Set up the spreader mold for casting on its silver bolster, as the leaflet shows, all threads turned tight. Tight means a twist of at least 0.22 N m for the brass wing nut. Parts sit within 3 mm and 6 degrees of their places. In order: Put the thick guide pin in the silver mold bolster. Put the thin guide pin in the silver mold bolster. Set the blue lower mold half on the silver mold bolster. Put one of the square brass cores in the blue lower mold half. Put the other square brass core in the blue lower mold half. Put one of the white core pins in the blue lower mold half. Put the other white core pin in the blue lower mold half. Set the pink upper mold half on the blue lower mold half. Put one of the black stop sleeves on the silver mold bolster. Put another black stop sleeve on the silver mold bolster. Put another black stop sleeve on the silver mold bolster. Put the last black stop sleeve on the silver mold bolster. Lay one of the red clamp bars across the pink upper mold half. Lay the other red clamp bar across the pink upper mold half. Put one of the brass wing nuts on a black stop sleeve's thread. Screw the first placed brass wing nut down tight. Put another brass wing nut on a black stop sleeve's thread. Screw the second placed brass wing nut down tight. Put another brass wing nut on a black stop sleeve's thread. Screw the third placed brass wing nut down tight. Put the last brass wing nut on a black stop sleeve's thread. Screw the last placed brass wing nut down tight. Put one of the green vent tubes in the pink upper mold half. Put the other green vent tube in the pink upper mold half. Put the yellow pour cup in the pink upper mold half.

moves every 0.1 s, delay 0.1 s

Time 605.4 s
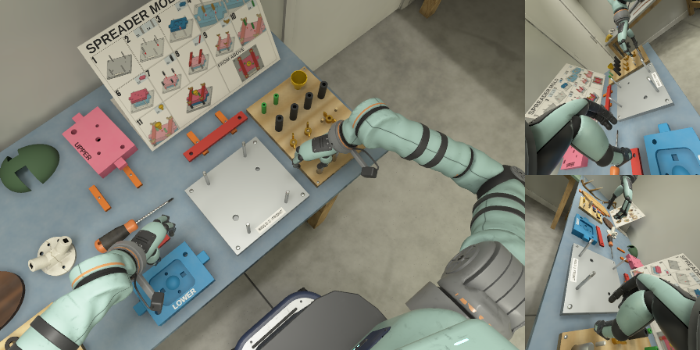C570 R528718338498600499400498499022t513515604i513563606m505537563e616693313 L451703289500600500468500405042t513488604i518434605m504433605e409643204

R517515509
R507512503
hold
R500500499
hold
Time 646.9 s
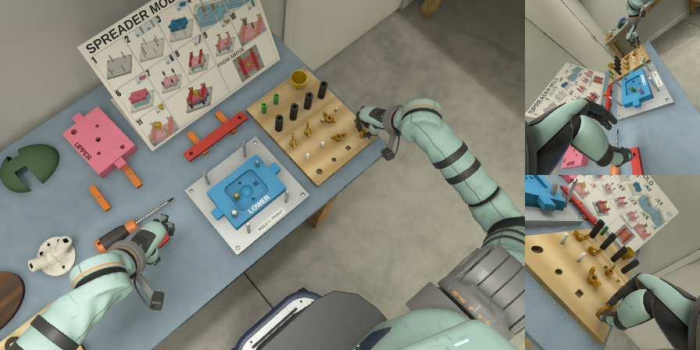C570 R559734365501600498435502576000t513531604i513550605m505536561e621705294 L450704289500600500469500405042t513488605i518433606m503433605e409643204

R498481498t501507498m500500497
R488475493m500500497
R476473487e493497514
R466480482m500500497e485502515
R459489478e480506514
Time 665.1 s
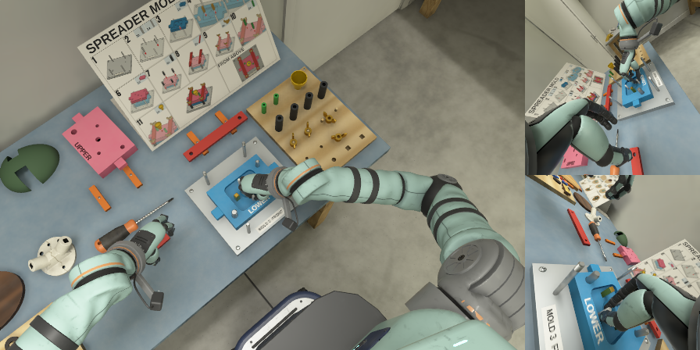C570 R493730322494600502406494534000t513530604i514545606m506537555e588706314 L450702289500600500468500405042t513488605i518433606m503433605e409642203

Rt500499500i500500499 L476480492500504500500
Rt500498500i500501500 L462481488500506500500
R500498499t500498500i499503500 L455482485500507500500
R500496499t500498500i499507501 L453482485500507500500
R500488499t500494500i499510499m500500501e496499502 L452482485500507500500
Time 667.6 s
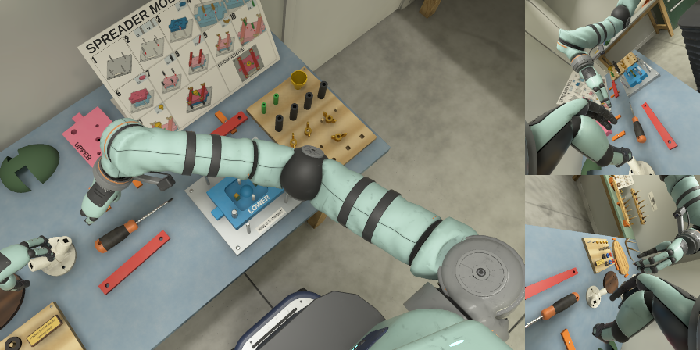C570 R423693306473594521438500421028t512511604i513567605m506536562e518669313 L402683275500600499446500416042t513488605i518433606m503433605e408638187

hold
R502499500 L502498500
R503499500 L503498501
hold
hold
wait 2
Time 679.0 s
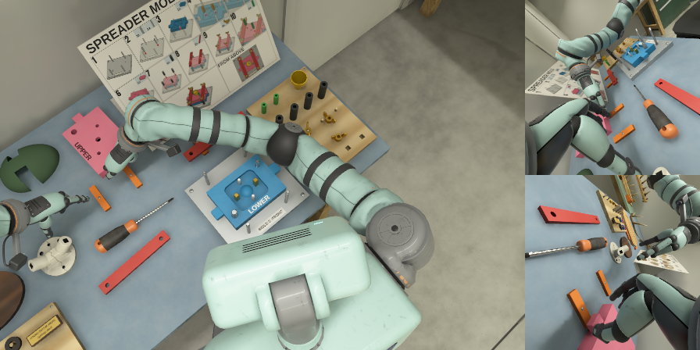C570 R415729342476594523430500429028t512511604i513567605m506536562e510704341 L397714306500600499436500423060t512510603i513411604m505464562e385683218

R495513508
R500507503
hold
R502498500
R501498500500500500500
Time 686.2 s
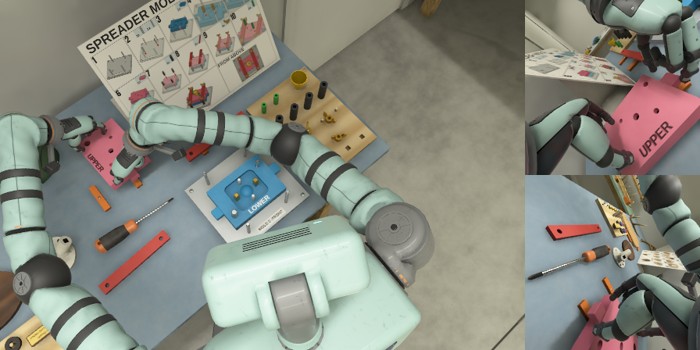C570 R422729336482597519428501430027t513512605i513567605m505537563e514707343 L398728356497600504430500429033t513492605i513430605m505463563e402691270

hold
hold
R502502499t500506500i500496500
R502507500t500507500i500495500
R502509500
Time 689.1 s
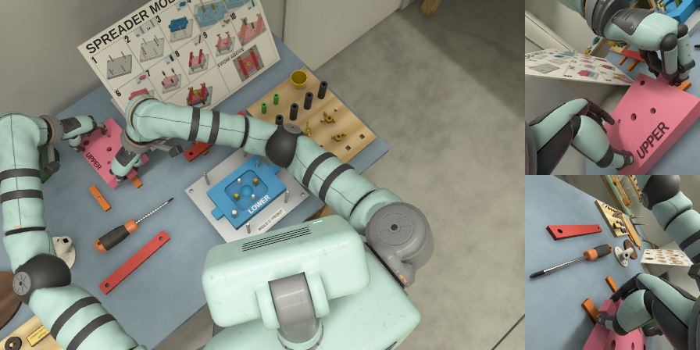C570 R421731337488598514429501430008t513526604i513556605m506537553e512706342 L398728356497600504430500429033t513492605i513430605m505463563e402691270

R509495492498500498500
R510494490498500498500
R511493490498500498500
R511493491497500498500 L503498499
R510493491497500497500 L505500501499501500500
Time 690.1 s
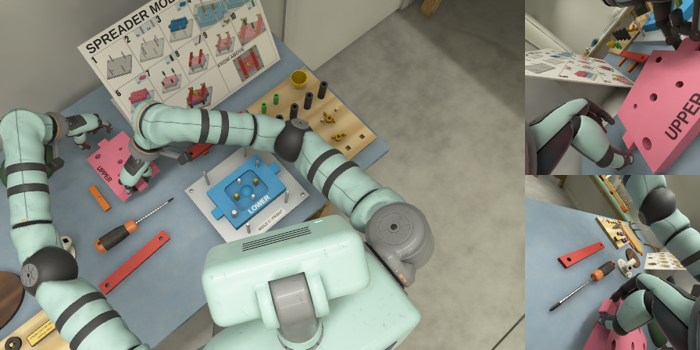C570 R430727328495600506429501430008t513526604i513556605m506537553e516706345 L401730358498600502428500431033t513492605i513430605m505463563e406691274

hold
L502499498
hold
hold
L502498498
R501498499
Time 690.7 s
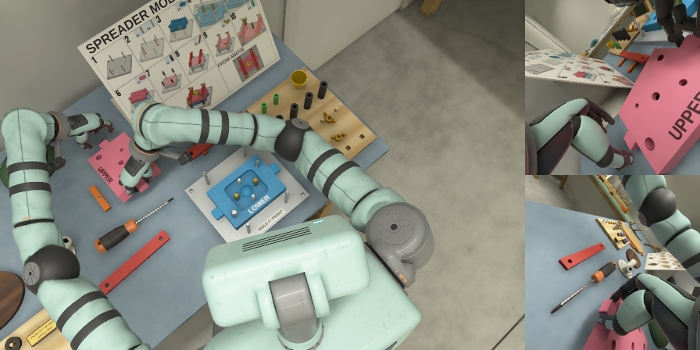C570 R430727328495600506429501430008t513526604i513556605m506537553e516706345 L401730358498600502427500431033t513492605i513430605m505463563e406691274

hold
hold
hold
L502503498499500500500t500495500i500505500
L502508497
L501511497499499499500t500495500
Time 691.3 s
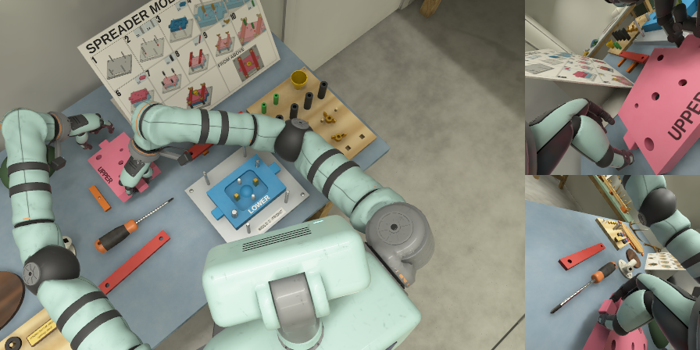C570 R430727328495600506429501430008t513526604i513556605m506537553e516706345 L401731358498600501427500431029t513490605i513432606m505463563e406692274

L501512498t500496500i500505500
L502511498499500499500t500496500i500505500
L501509498t500496500i500505500
L502505498t500496500i500506500
Lt500496500i500506500
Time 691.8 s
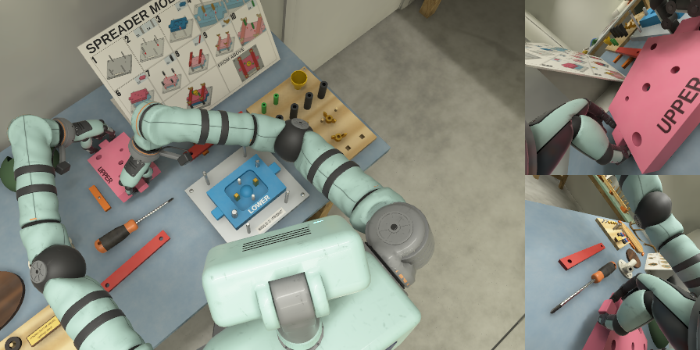C570 R430727328495600506429501430008t513526604i513556605m506537553e516706345 L401738357500600500428500431020t513484605i513439606m505463563e407695275

Lt500496500i500506500
Lt500495500i500506500
Lt500495500i500501500
Lt500495500
Lt500494499i501509498m500500499
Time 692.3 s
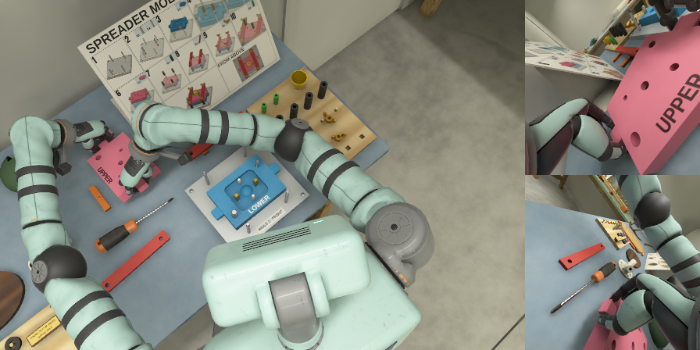C570 R430727328495600506429501430008t513526604i513556605m506537553e516706345 L401738357500600500428500431012t513478605i513444606m505463563e407695275

Lt501483495i503521493m500500497
Lt502473489i505530486
Lt503471487i506530485m500500497
Lt503469487i506531485m500500497
Lt503470487
Lm500500497
Li506531484
hold
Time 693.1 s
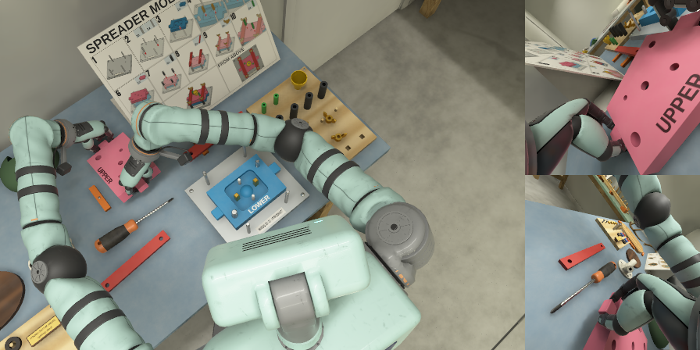C570 R430727328495600506429501430008t513526604i513556605m506537553e516706345 L401738357500600500428500431009t513477605i513447606m505463556e407695275

Lm500500498
L502497498
R504498497503500503500 L503492497503500503500
R507498494506500507500 L505486496506500506500m500500498
R510499491508500509500 L508480494509500509500
R512499491510499510500t503528488i505472487m500501499 L510478491510499510500
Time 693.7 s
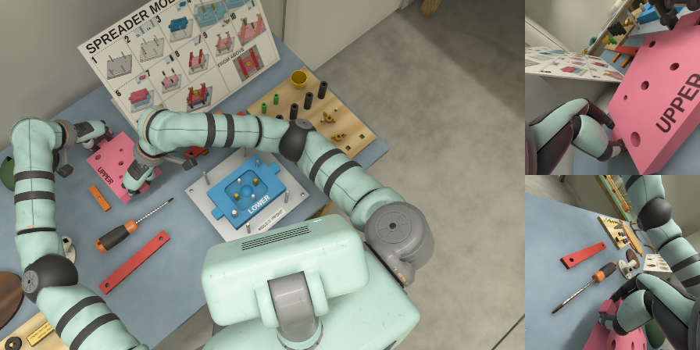C570 R432728326487598514428500430008t513526604i513556605m506537553e520710346 L402734357491599508428499431009t513477605i513447606m506463554e401696267

R518499493508494509500 L511481487508495508500
R523499495505490506500 L511486483505490506500
R524499498503486503500 L512492482502486504500
R525499500501484501500 L511495481501485501500e489493479
R525499501500484501500 L512496480501485500500
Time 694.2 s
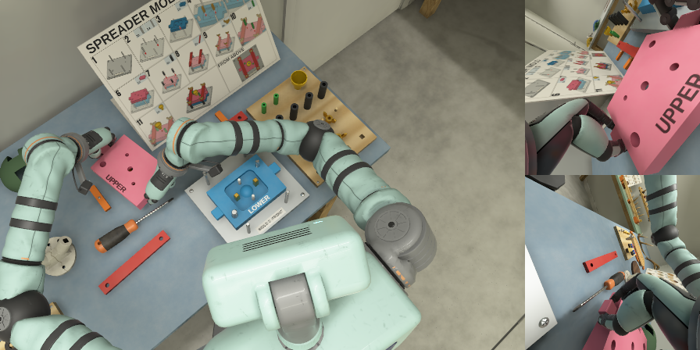C570 R442728324473594518444500417009t513526604i512556605m506538553e530715350 L407728348478597514443499418009t513477605i513447606m506463553e392694253

R523498501500485501500e513505503 L512496480500486500500
R519498501500487500500 L511496483500488500500
R515498501500490500500 L509497486500490500500
R509498501500494500500 L506498492500494500500
hold
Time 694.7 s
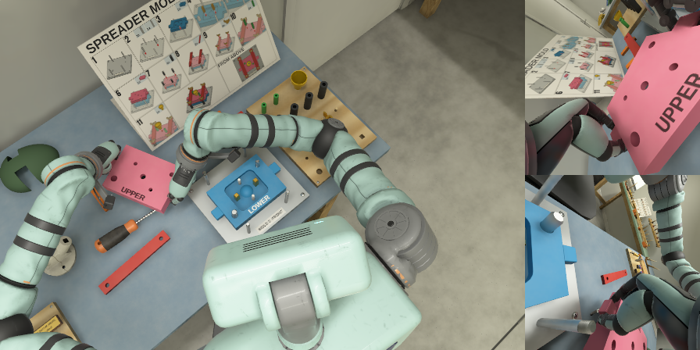C570 R451728324468594512462499407009t513526604i512556605m506538553e536717351 L411728340475596510462500408009t513477604i513447606m506463553e389692246

hold
hold
R501497499 L502496499
R501493499501500500500e501489502 L502491499e502495502
R502485499e504475504 L502484498500500501500e504488500
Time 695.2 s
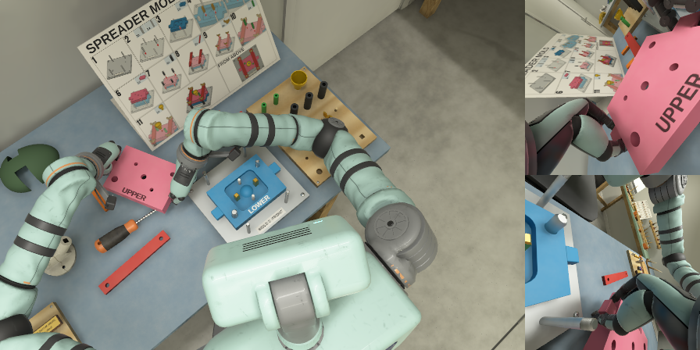C570 R451727324468594513463500407009t513526604i512556605m506538553e536715352 L411727340475596509462499408009t513477604i513447606m506463553e390691246

R502478499e506465502 L502477498e506481499
R502473498e506462499 L503473498e507478500
R502471499e504462498 L502471498e508476500
R501474499e504467496 L502474499e507478500
R501478500e503471495 L501477500e507480500
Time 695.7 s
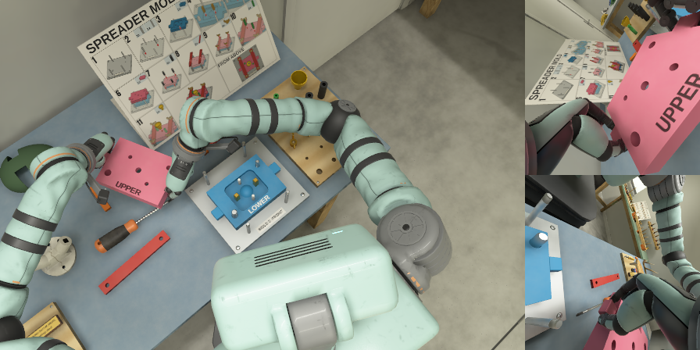C570 R451714324468594513463500407009t513526604i512556605m506538553e539695352 L411713340475596510462499408009t513477604i513447606m506463553e393678245

R501479500e503474494 L501479500e507480500
R501479500e502475494 L501480499e507481499
R501478500e502474494 L501478499e507481500
R501478499e502474495 L502477499e507480500
R501479499e501475495 L502479499e506481500
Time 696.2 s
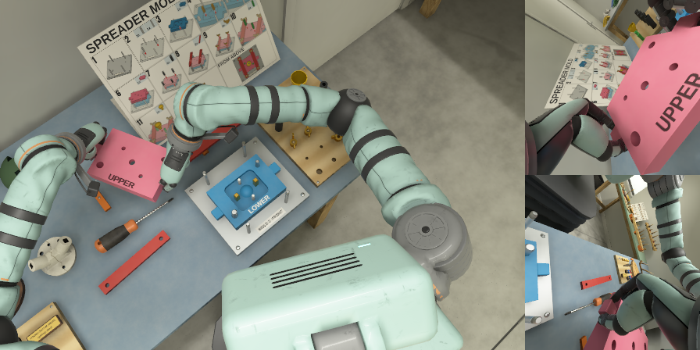C570 R451703324468594513463500407009t513526604i512556605m506538553e541680349 L411702340475596510462499408009t513477605i513447606m506463553e396667244

R501481500e501478495 L502481499e506483501
R501481500e501479495 L501482500e506484501
R501484500e501481494 L501485500e507486501
Re501486494 L501491500500500500500e506491501
L502497499
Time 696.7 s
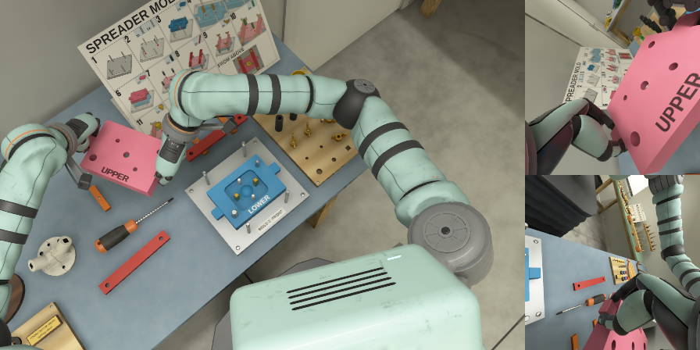C570 R451695324468594513463500407009t513526604i512556605m506538553e542669346 L411695340475596509462499408009t513477605i513447606m506463553e399658244

hold
hold
hold
hold
R507497500500498500500 L506496496500498500500
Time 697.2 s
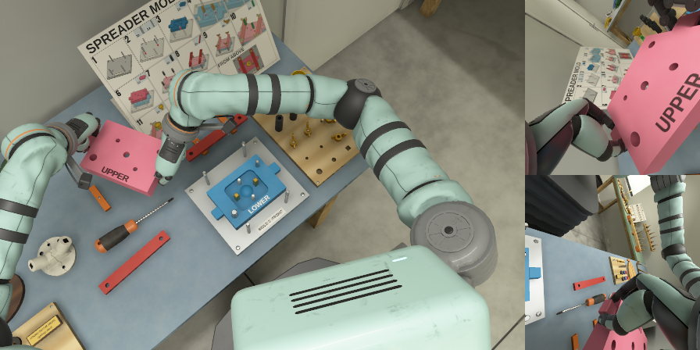C570 R451696325468594513463500407009t513526604i512556605m506538553e542669346 L411696341475596509462499408009t513477605i513447606m506463553e399659244

R513499502500495500500 L511498494500495500500
R521501504500492500500 L517500492500491500500
R527502506500489500500t502528488 L523502489500489500500
R530503507500487500500 L526503488500487500500
R531503508500486500500 L527502487500486500500
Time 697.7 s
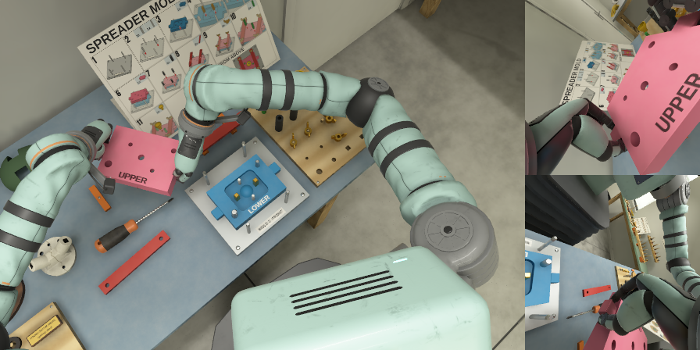C570 R462698327466594507479500402009t512526604i512556605m506538553e550671348 L420697336474596505478499402009t513477605i513447606m506463553e399659243

R530503508500486500500 L528502487500487500500
R529504507500486500500 L528503487500487500500
R529504507500486500500 L529503486500486500500
R528503507500485499500 L529503486500486500500
R527503507501486499500 L529503487500486500500
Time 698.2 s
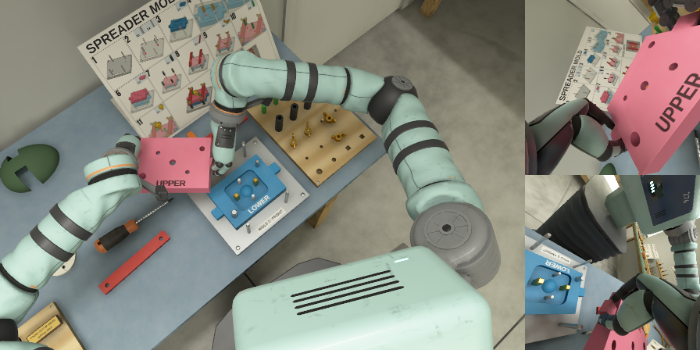C570 R478701331465594498505500400009t512526604i512556605m506538553e560671350 L435700329473596499504500400009t513477605i513447606m506463553e401660247

R527503507501486500500 L530503487500486500500
R527504507500486500500 L531503486500486500500
R526504507500486499500 L531504486499486500500
R525504507500485499500 L531503487499486500500
R524503506500485500500 L532503487500486500500
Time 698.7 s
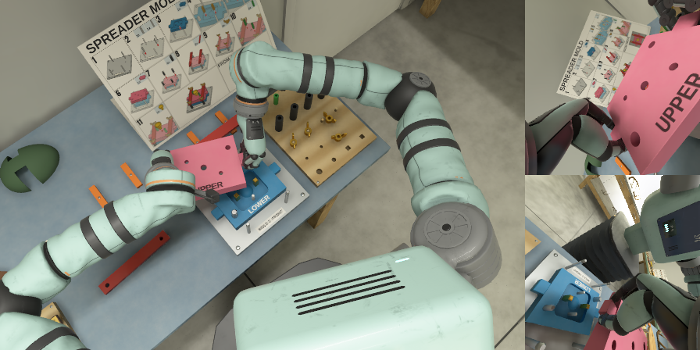C570 R492704336467594490531501405009t512526604i512556605m506538553e567669350 L451703322474596492531500405009t513477605i513447606m506463553e409660259

R523503506500486500500 L532504487500486500500
R523504506500486500500 L533504487499486500500
R522507505501486500500 L533506488499487500500
R519509505501487500500 L530509489499487500500
R514512504500489499500 L524511490499489500500
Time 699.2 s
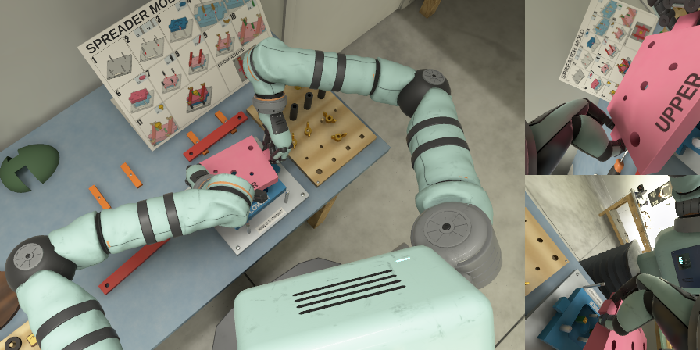C570 R504708339470594482554502416009t512526604i512556605m506538553e572668351 L468708315477596486554501416009t513477605i513447606m506463553e422653274

R509515502500491499500 L517513492500491500500
R503515500500494500500 L509515494500494500500e515498510
R500514499500496500500 L503515496500497499500e508502505
R499512499 L501512498500498499500e503507501
R499510499501499500500 L500509498e503509500
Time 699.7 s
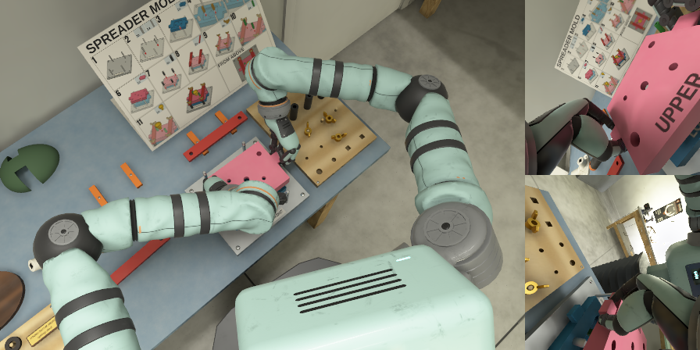C570 R506717341472594479563501422009t512526604i512556605m506538553e571672349 L473717313479596484562501422009t513477605i513447606m506463553e429653278

R499505499501499500500 L501504498e502506500
R500500498 Le501504500
L500498498500500500500
hold
hold
R498499499 L498500499
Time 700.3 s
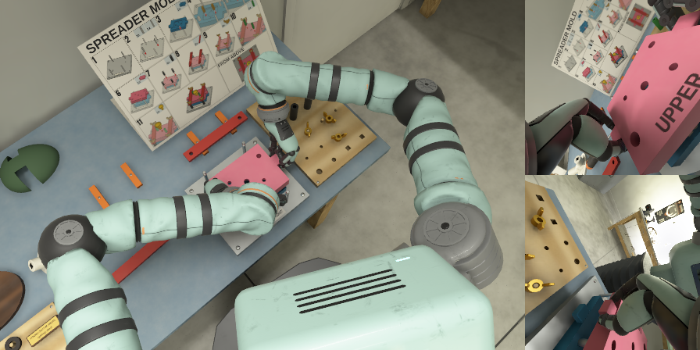C570 R506719341473594479564501423009t512526604i512556605m506538553e570673349 L473718313479596484563501422009t513477605i513447606m506463553e430654278

R496501500 L497501499500499500500
R497501499500499500500 L498501499
R499500498 L500500499
R500502498 L501502498
R500505499 L501505498
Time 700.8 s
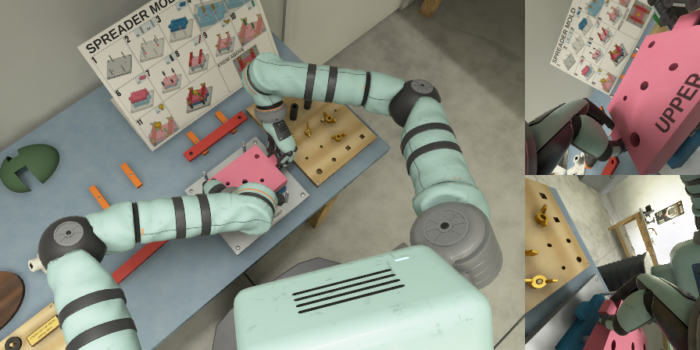C570 R505721341473594479564501423009t512526604i512556605m506538553e569674349 L472720313479596483563500423009t513477605i513447606m506463553e429656278

R500508499 L500508499
R500511498 L500511499
R500510498 L500510498501500500500
R500507498 L500507498
R500502498
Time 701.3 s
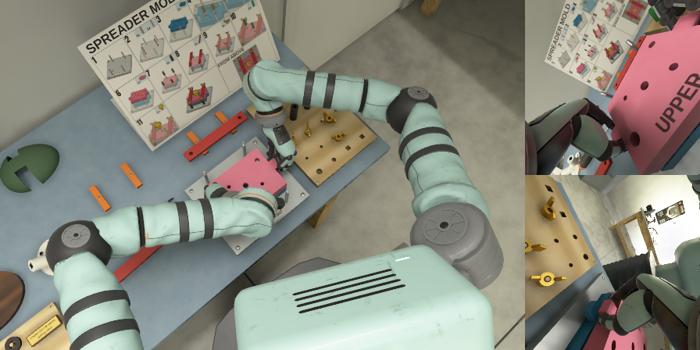C570 R505727341473594479564501423009t512526604i512556605m506538553e569678347 L472726313479596484563501423009t513477605i513447606m506463553e430660278

hold
L500498499
hold
hold
Lt504470487m500499499
R499498498
R498498498
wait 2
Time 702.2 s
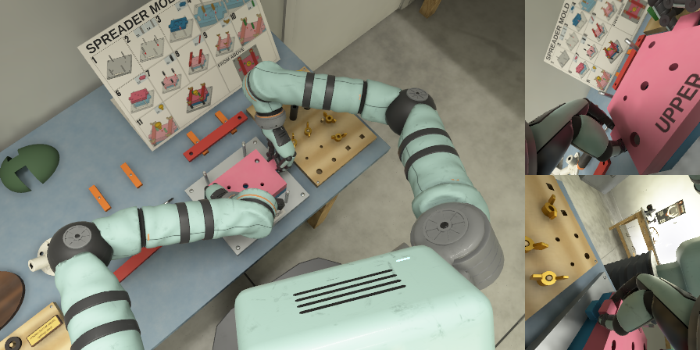C570 R505727341473594479564501423009t513525604i512556605m506538553e568678347 L472726313479596484563501423010t513477605i513447606m506462552e430661278

Rt501521492i504478491 Lt503477492i504524490
Rt500507498i501492498 Lt501492498i501509498
R499497497t500499500i500501500 Lt500501500i500499500
Rt500499500 Lt500501500i500499500
Rt500499500i500502500 Lt500501500i500499500
Rt499499500i500502500 L500497498t500502500i500498500
R500497499t499494500i500506500m500500501 Lt500505499i500494499m500500502
R500495499t499489499i500508500m500499505 L500496499t500509500i500489499m500501505
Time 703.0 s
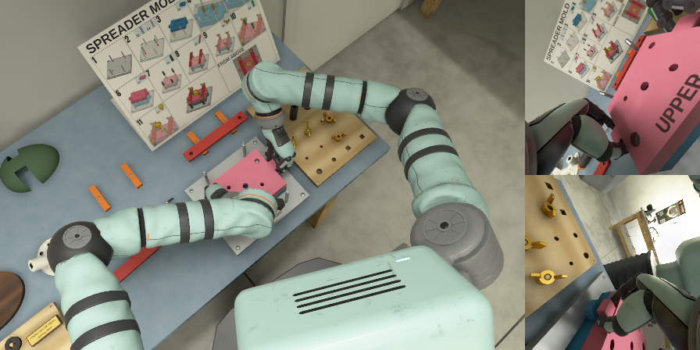C570 R505726341473594479564501423014t513522604i512559605m506538553e568678347 L472726313479596484563501423015t513480605i513444606m506462552e430660278

R500489499501501500500t500492500i500505500 L500489499e499496500
R500483502501504499500m500500505 L498481498500502500500m500500505e493492497
R502483510501516498500m500500505 L489477498501513497500t500501500m500500505e474499483
R504487517502529496500 L480476498503525494500m500500505
R504491520502534495500t500501500m500500503 L474479498503531493500
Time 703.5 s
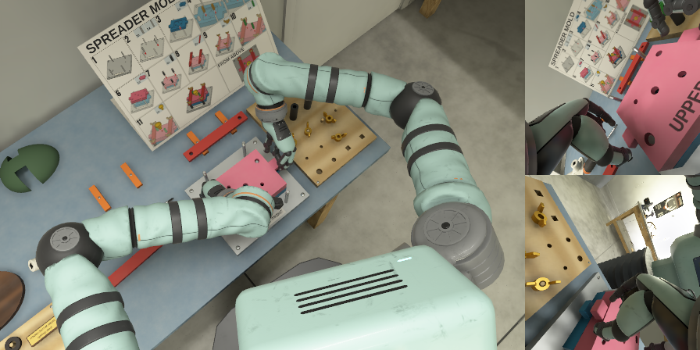C570 R505720344472595485550501413025t512513604i512565605m506537560e573674348 L469718313480597488552500415027t513488605i513433605m506463560e419659270

R503493521501535495500 L471482498503533493500
R504494522501535495500 L471484498502535492500
R505494522500535495500 L472484499501535492500
R505494522499535495500 L472484500500535492500
R504494523499535495500 L472483500499533492500
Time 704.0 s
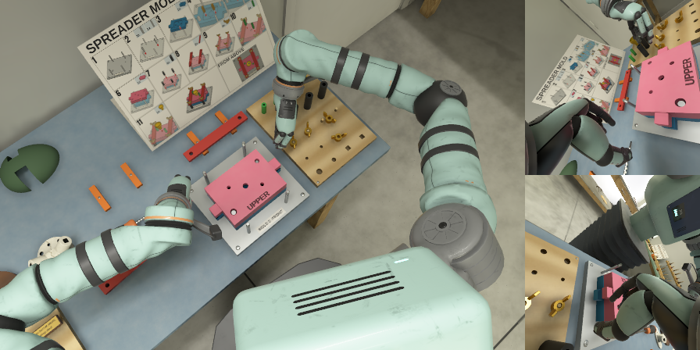C570 R508717357479598503485500401024t512514604i512565605m506537562e583672348 L455709313490600500492499400027t513488605i513433605m506463562e398657241

R504494524499535495500 L477483501499526493500
R504494523498535496500 L484484502500518495500
R504493523497535497500 L492490501500510497500e498490495
R504494523497535497500
R505494524496535497500
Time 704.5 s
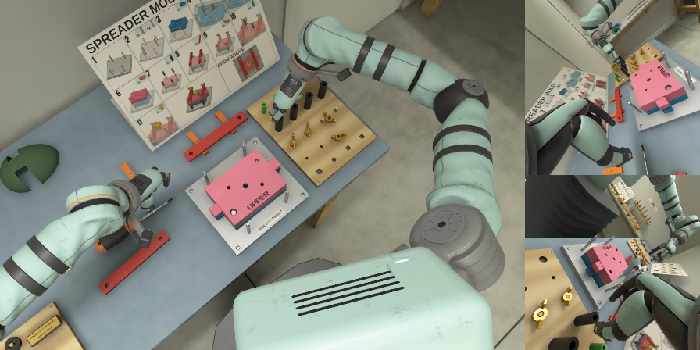C570 R510715371492599508427500432024t512514604i512565605m506537562e590669347 L446703314499600500457500410027t513488605i513433605m506463562e395650233

R505493524496535498500
R504493523496535499500
R504492522496533499500
R503491518496527499500
R502490512497519500500
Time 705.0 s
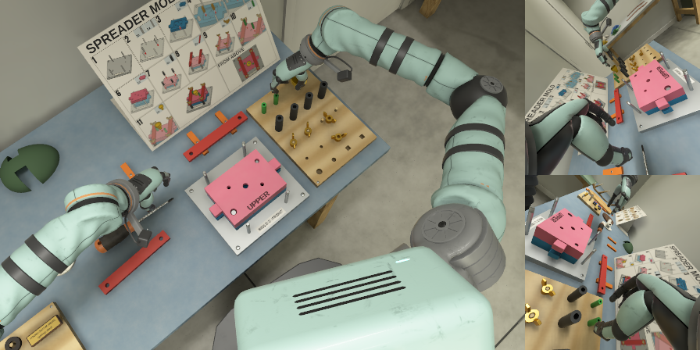C570 R512712384500600502401500490024t512514604i512565605m506537562e595664346 L446703314500600500457500410027t513488605i513433605m506463562e394650233

R502493506499510500500
hold
hold
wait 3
L499498499
hold
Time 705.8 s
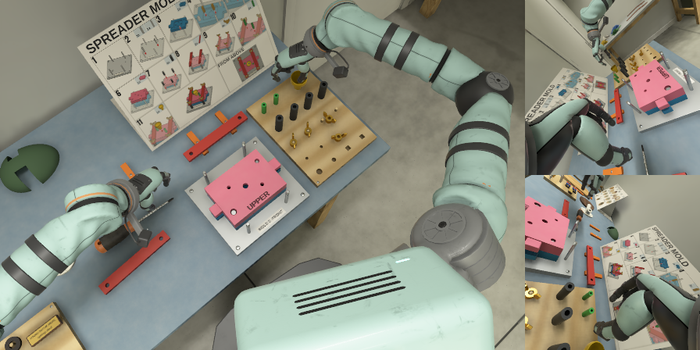C570 R513710387500600500400500503024t512514604i512565605m506537562e595663346 L446703314500600500457500410027t513488605i513433605m506463562e394650233

hold
hold
B496500504
B483499514
B469497526
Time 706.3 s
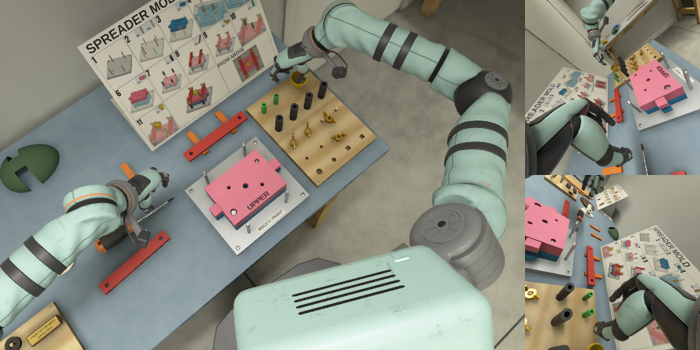C570 R511711385500600499400500501024t512514604i512565605m506537562e595663345 L445704312500600499459499409027t513488605i513433605m506463562e396650228

B460495534
R504494492501500501500 B460496534
R502497497 L502498497 B469497526
B485499513
hold
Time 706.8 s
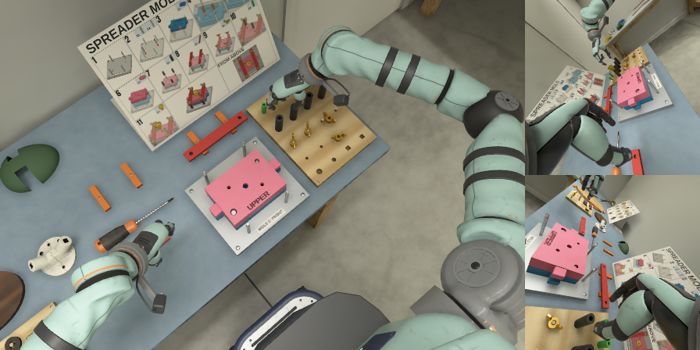C570 R510708367499600501400499491024t512514604i512565605m506537562e595663339 L452702287499600501468501405027t513488605i513433605m506463562e409650203

hold
hold
hold
hold
hold
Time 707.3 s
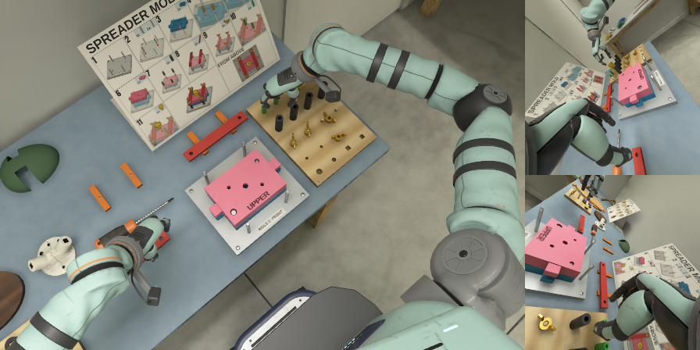C570 R508710369500600500400500491024t512514604i512565605m506537562e595663339 L450703290499600500468500405027t513488605i513433605m506463562e408650203

hold
hold
hold
R499500499500499500500t500502500i500498500
R500503498501497500500t500503500
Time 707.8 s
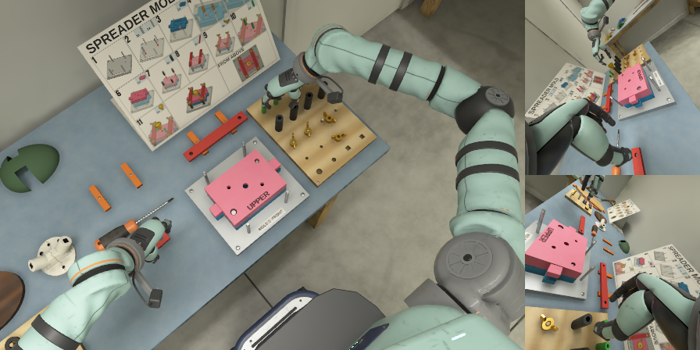C570 R507710370500600499400500490024t512514604i512565605m506537562e594663339 L450703290500600500468500405027t513488605i513433605m506463562e408650203

R500516499501494499500t501507499i501493499m500500499
R498527500501493499500t500501500i500499500m500500501
R498526500501495499500
R499518500
R499508499500499500500
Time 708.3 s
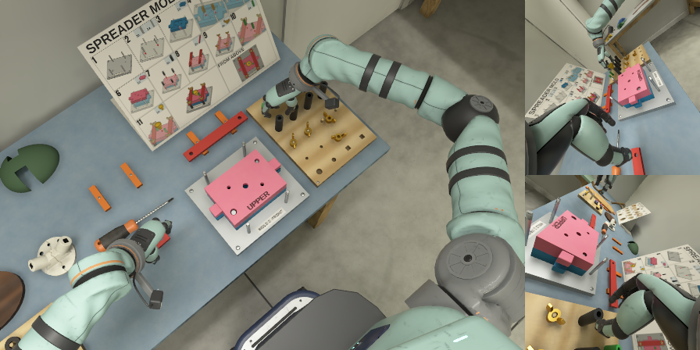C570 R507722370501600501402501482020t513517604i513562605m506537563e590670338 L450703290500600500468500405027t513488605i513433605m506463562e408650203

hold
hold
R501498499
R501499499t500502500i500498500
R502503498t500504500i500496500
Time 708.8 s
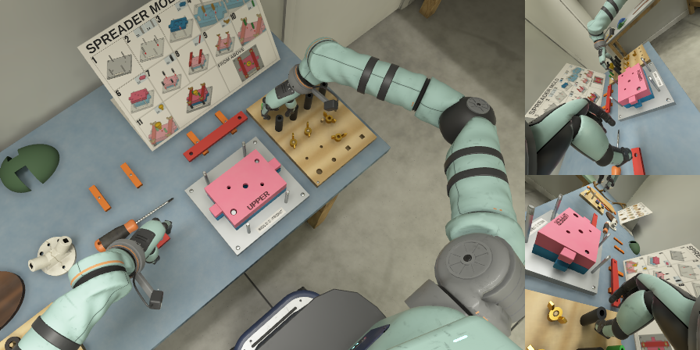C570 R507723370501600500402501481020t513517604i512562605m506537563e590670338 L450703290499600500468500405027t513488605i513433605m506463562e408650203

R503506497501500500500t500504500
R502507497t500504500i500496500
R501506498t500504500i500496500
R501503499t500504500i500496500
Rt500504500i500496500
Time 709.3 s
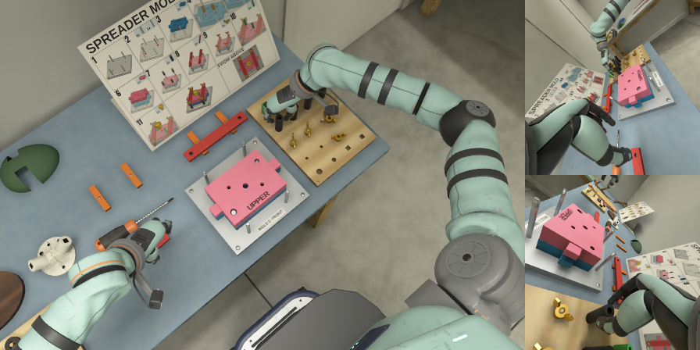C570 R508726369501600501402501481011t513523605i513556605m506537563e591672337 L450703290499600500468500405027t513488605i513433605m506463562e408650203

Rt500504500i500496500
Rt500504500i500496500
Rt500504500i501496500
Rt500503499i500498499m500500499
Rt500507498i501494498m500500498
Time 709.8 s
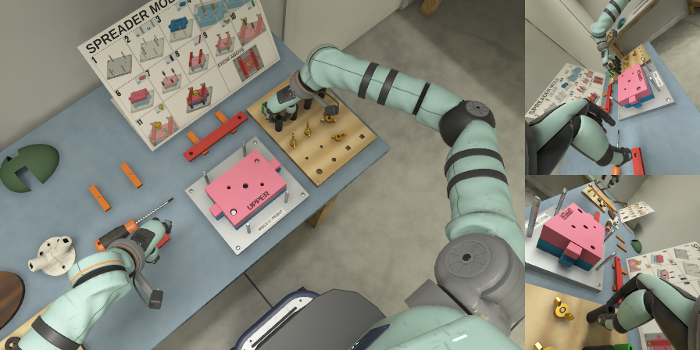C570 R508726369501600501402501481007t513526605i513553605m506537563e591672337 L450703290500600500468500405027t513488605i513433605m506463562e408650203

Rt501511497i502490497m500500497
Rt501510497
R500497499t501510497i502490497m500500497
R500489499t501510497i501490497
R500479498m500500497
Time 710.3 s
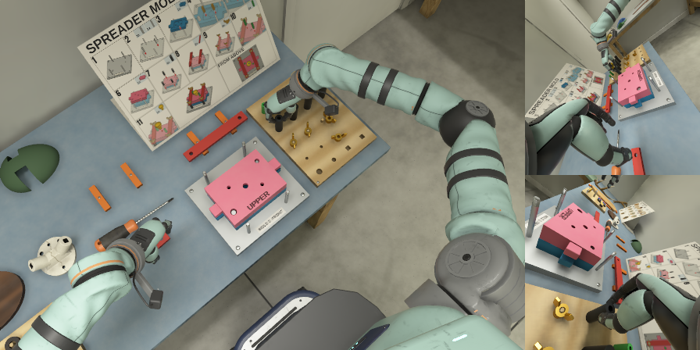C570 R508725369501600501402501481005t513527604i514553605m506537559e591671338 L450703290500600500468500405027t513488605i513433605m506463562e408650203

R499467498
R496460495
R487462487m500500498
R477469478
R469478472
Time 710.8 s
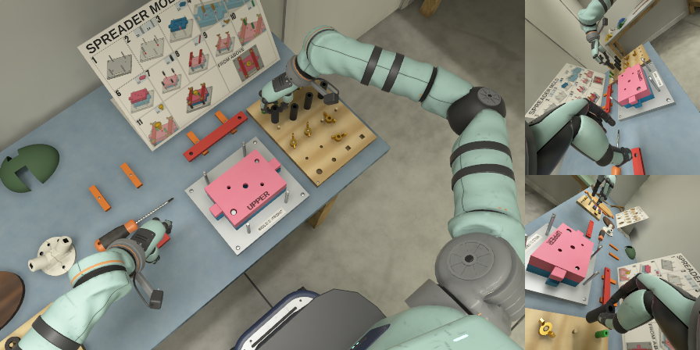C570 R502707364501600502402501481005t513527604i513552605m506537556e590663340 L450703290499600500468500405027t513488605i513433605m506463562e408650203

R465487468m500500498
R462492465
R461495464
R461496464
R461496464
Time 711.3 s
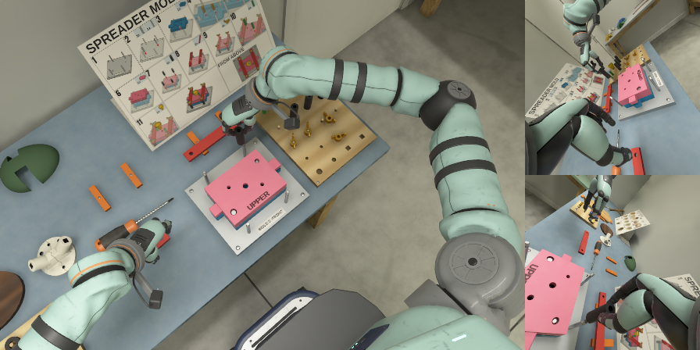C570 R481703346502600501402502481005t513527604i513552605m506537554e575663342 L450703290499600500468500405027t513488605i513433605m506463562e408650203

R463497465
R466499468
R476502478
R488505488
R497505494
